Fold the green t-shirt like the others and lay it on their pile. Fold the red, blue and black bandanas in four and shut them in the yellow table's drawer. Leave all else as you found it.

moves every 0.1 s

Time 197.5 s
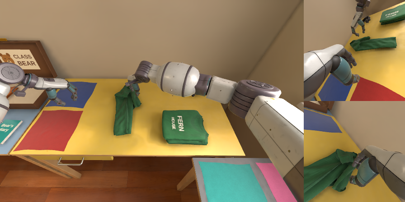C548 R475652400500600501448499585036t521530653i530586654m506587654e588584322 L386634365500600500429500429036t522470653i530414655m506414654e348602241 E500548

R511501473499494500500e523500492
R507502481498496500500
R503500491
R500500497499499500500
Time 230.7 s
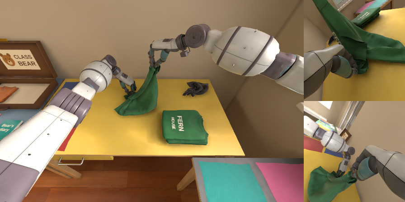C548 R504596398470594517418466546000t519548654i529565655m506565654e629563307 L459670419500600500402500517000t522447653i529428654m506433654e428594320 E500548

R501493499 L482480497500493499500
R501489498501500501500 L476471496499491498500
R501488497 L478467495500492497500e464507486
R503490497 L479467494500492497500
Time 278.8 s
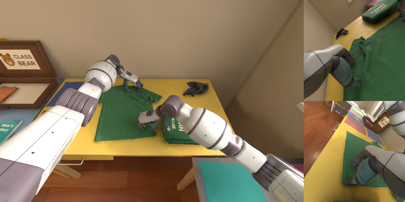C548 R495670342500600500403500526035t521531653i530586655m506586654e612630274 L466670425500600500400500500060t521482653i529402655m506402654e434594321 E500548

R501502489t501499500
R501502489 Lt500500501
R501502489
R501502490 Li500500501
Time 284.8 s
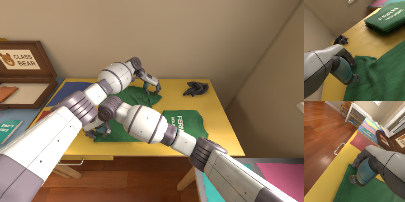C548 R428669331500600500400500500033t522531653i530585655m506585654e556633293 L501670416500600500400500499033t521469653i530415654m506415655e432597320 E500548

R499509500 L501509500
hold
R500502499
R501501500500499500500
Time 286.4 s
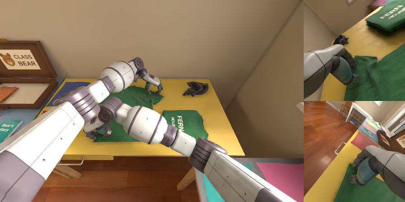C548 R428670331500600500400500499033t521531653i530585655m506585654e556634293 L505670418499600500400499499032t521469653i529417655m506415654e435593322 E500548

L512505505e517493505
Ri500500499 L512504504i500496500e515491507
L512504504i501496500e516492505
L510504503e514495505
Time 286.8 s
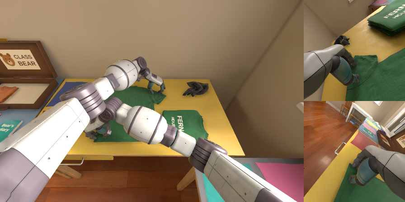C548 R428670331500600500400500499033t521531653i530585654m506585654e556634293 L509670420500600500400500499033t521469653i530415654m506416654e441590324 E500548

L507504503e512496503
Li500499500m499500500e506499502
Ri500500501 Lt500495500i500503500m500502500
Lt501490498i500506499m500503499
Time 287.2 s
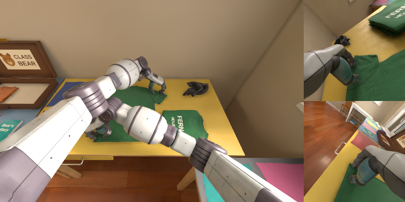C548 R428670331500600500400500499033t521532653i530585655m506585654e556634293 L511670421499600500400499499030t521467653i530416654m506417654e444588325 E500548

Rt500499500 L500504500t501488498i500507499m500503499
Lt501493498m500503499
Lt500500501i500501500m500501500
Lt499503501i500499501m500500501
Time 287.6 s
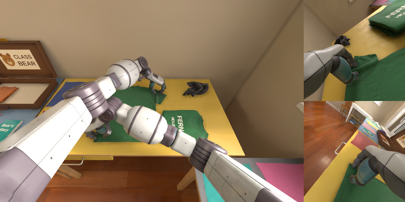C548 R428670331500600500400500499033t521531653i530585655m506585654e556634293 L511670420500600500400500499018t522459651i530421653m506420653e444588325 E500548

L498497499t499504501i500498501
Ri500500499 L494478497m500500501
L486461495t500503501e459487502
R499501500 L475455494t500506501i500496500m500497500
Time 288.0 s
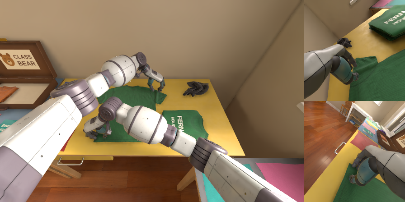C548 R428670331500600500400500499033t522531653i530584654m506585654e556634292 L507660419499600501400499499024t521464652i530420654m506420654e435586325 E500548

Rt499498500 L464464492m500496500
Rt499499500 L455476492i500497500
Ri500502501 L449482494
Rt501504499i500499500 L446487495e459494490
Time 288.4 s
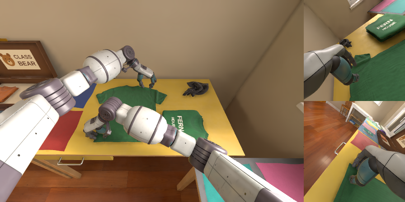C548 R428670331500600500400500499034t521530653i530586655m506585654e556634292 L489651416499600501400499499032t521468653i530416654m506416654e415583322 E500548

Rt501509498i500496499m500498499 L446491496e463493490
Rt501512498i500494499m500497500 L446493497e467494489
L446495496e470497489
Rt500504500m500498500 L446495497e472496489
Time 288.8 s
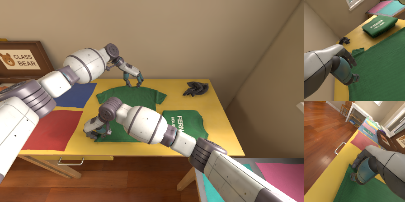C548 R428670331500600500400500499019t522542651i530580654m506582654e556634292 L467648415500600501400500499032t521468653i530416654m506416654e401581317 E500548

Rt500500501 L446497497e474497489
Rt500497501m500499500 L446498498e477496490
Ri500501501 L445498498e479496490
Rt500497501 L446499499e482496491
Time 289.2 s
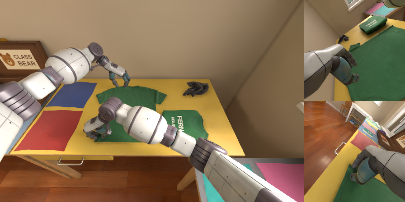C548 R428670331500600500400500499021t522539652i530580654m506581654e556634292 L445647414500600500400500499032t521468653i530416654m506416654e391580312 E500548

L450500499e485496493
L462501499
Rm500499500 L476499500
Rt500499500 L489500500
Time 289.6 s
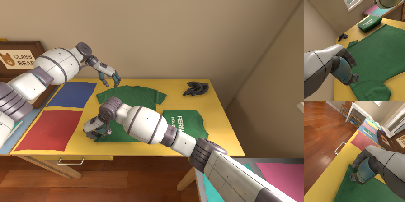C548 R428670331500600500400500499022t522538653i530580654m506580654e556634292 L432647413500600500400500499032t521468653i530416654m506416654e386578309 E500548

hold
hold
Rm500500501
hold
L497501500
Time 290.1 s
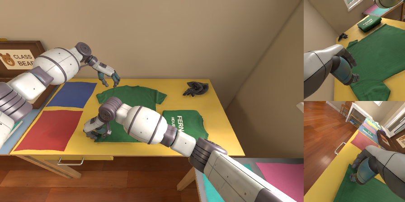C548 R428670331500600500400500499022t522538653i530580654m506580654e556634292 L431647413500600500400500499032t521468653i530416654m506416654e386578309 E500548

L488502499
L479504497
L474506497
L475508497
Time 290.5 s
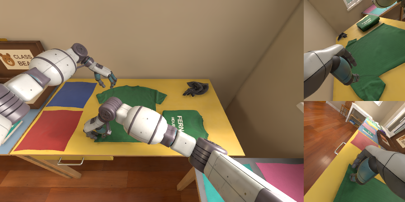C548 R428670331500600500400500499022t522537653i530580654m506580655e556634292 L424648412500600500400500499032t521468653i530416654m506416654e384579308 E500548

L475509498
L477511498
L477513498e499500499
L479516498e500501500
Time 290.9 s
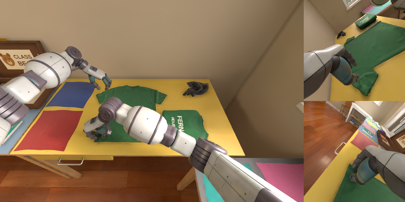C548 R428670331500600500400500499022t522537653i530580654m506580655e556634292 L415652411500600500400500499032t521468653i530416654m506416654e383580307 E500548

L481518498
L486521498
L490523499
L493525499
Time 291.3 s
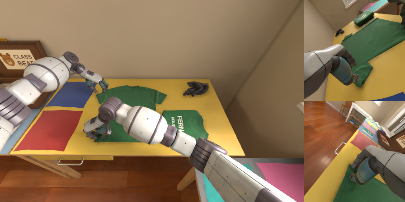C548 R428670330500600500400500499022t522537653i530580654m506580654e556634292 L408660410500600500400500499032t521468653i530416654m506416654e385582307 E500548

L496527499
L498524500
L499519500
L500512500
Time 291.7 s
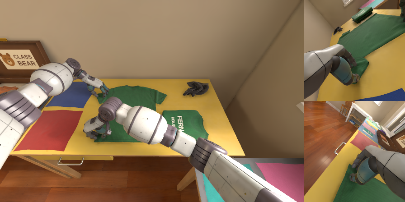C548 R428670330500600500400500499022t522537653i530580654m506580654e556634292 L407670410500600500400500499032t521468653i530416654m506416654e390586309 E500548

L499506500
Lt500501500
hold
Li500499501
hold
R501501501t501509498i500495499m500497499 L501503500t500497500i500502500m500504500
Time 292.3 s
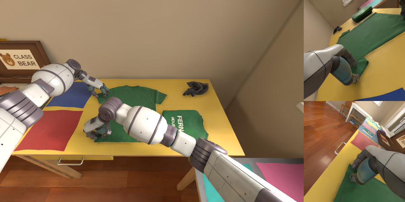C548 R428670331500600500400500499022t522537653i530580654m506580655e556634293 L407670410500600500400500499032t522468653i530416655m506416654e390586309 E500548

Rt502520494i500487496m500493497 L502503500i500505500
R502501501t503530489i500481493m500490496 L503503500t500496500i500505500m500505500
R502501500t502524490i500484494m500491497 L503503500i500505500m500504500
R502500500 L504503500t500497500i500505500m500504500
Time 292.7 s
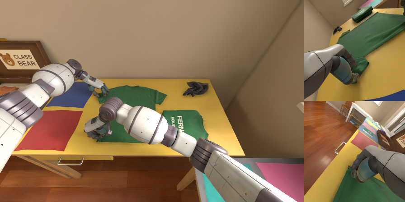C548 R429670331500600500400500499000t523553649i530571652m506571651e557634292 L408670410500600500400500499023t522465653i530421655m506421654e390586309 E500548

R502500500t502518492i499486495m500495499 L504503500t500497500i500505500m500504500
Rt502518492i499485495 L504503500t500497500i500505500m500504500
R502501501t502519492i499484494m501495498 L503503500t500497500i500505500m500504500
R502500500t502520492i500483494 L503503500t500496500i500505500m500504500
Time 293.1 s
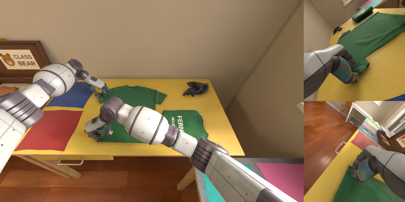C548 R429670331500600500400500499000t523554649i530571653m506569651e558634292 L410670410500600500400500499015t521462653i530427655m506427654e390586309 E500548

R503500500m500495499 L503503500i500505500m500504500
Rt502521491i499482493m500494498 L504503500t500496500i500505500m500504500
R502501501 L503503500t500496500i500505500m500504500
Rt503521491i499481493m500494498 L502503500t500496500i500505500m500504500
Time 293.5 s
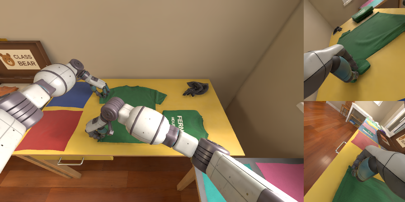C548 R430670331500600500400500499000t522555649i529571653m506568652e558634292 L412670410500600500400500499005t521458653i530434655m506432654e390587309 E500548

Lt500495500i500505500m500504500
Rt503522490i500480492 Lt500495500m500504500
Rt503523490m501494498 Lt500494500i500503499m500504500
Ri498480492 Lt500497499i500504499m501500500
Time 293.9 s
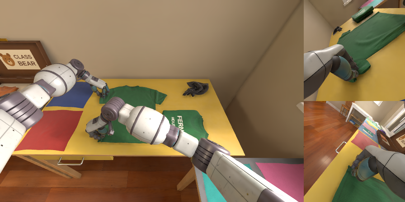C548 R431670331500600500400500499000t523554650i531571654m506566652e559634292 L412670410500600500400500499000t521455654i530437655m506437654e390587309 E500548

Rm501494497 Lt502483494i499513495m501504498
Rt502523489i498479491 Lt503471489i498521491m501508496
Rt503524489m500493497 Lt505464485i498525489m500510495
hold
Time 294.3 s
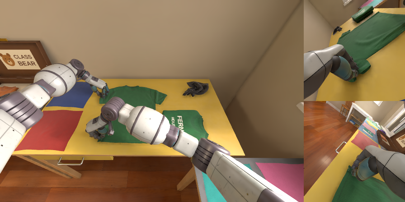C548 R431670331500600500400500499000t522555650i529571654m506566652e559634292 L412670410499600500400499499000t521454653i530437655m506438653e390587309 E500548

R501500500 L502500500
R502496500500500501500 L505489500500500501500m501509495e491493498
R503491501500500503500i500478491 L508478500500500502500e486488497
R505488500500500504500 L512470500500500503500e485485497
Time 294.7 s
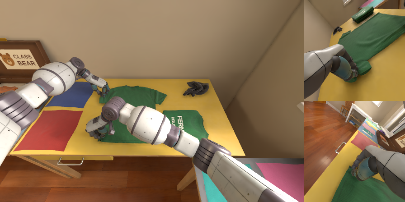C548 R431668330498600500400498499000t522555650i530571654m505566652e560634291 L414666410498600500400498499000t520454653i529437655m505439653e387584307 E500548

R507489499500500503500 L516472499500500503500
R507490499500500503500 L519473500500500503500
R507490501500500503500t503525488 L521475501500500503500
R509492501500500503500 L523479500
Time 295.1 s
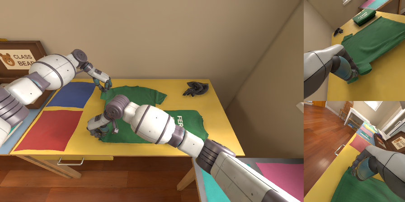C548 R434664330494600500400494499000t523554651i531571654m505565652e564634291 L420655410493600500400493499000t520454653i529437655m505439653e383580307 E500548

R510492500500500503500 L526481500500500502500
R511493499500500503500 L528483500500500503500
R511494499500500503500 L530486499499501503500e505492507
R512496500500500503500 L531491499499501503500e507493507
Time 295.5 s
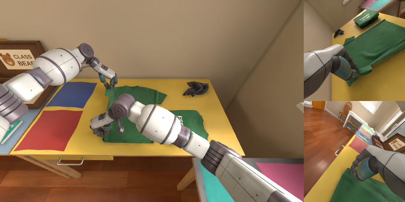C548 R438661330490599500401490499000t523554651i531571654m505565652e569635290 L431648410489599500401489500000t520454653i529437655m505439653e384577308 E500548

R511498500499500503500 L531494500500500503500e508495507
R511498501499500503500 L531497500500500503500
R512500500500500503500 L531501500500500502500
R512502500500500503500 L531506500500500502500
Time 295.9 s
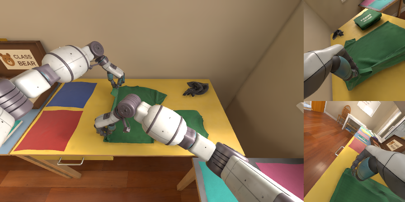C548 R442660331485599500401485499000t523554651i531571654m505565652e574636287 L444647410485599500401485500000t520454653i529437655m505439653e388576311 E500548

R511503500500500503500 L530509500500500503500
R510504500500500503500 L529513500500500503500
R510505500500500503500 L526515500500500503500
R509507499500500503500 L524519500500500503500e516504507
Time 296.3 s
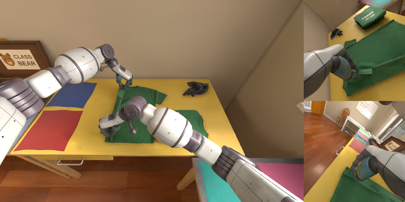C548 R446662330481598500402481499000t523554651i531571654m505565652e579637284 L455651410481598499402481500000t520454653i529437655m505439653e394578314 E500548

R508508500500500503500 L522521500500500503500
R507509500500500503500 L519524500501500503500
R507510500500500503500 L515526500501500503500
R505510500500500504500 L512527500500500503500
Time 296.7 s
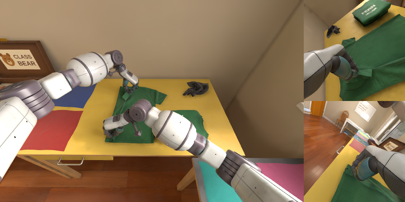C548 R449665330477597500403477499000t523554651i531571654m505565652e583639280 L463661410477597500403477500000t520454653i529437655m505439653e401581317 E500548

R504509500 L509524500500500503500
R502506500500500502500 L506515500
hold
hold
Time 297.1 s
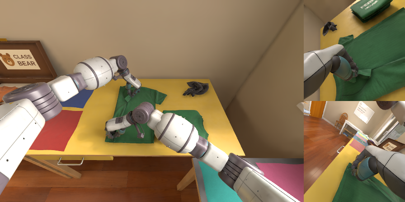C548 R450667330474597500403474499000t523554651i531571654m505565652e585640278 L465667410474597500403474500000t520454653i529437655m505439653e405584317 E500548

hold
hold
hold
hold
R503500500
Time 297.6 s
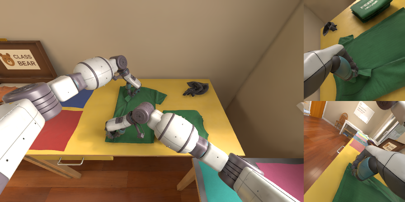C548 R450667330474597500403474499000t523554651i531571654m505565652e585640278 L465667410474597500403474500000t520454653i529437655m505439653e405584317 E500548

R506500499
R508500499
R508500499
R507500500
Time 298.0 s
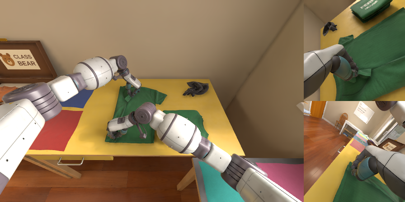C548 R453667330474597500403474499000t523554651i531571654m505565652e587640277 L465667410474597500403474500000t520454653i529437655m505439653e405584317 E500548

R505501500
hold
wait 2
R501499500t502521491i498482493m501496498 L501499500t505469487i499521491m502506497
R502498499t500504497i498494497m501505500 L502498500t503486494i500502498m501494499
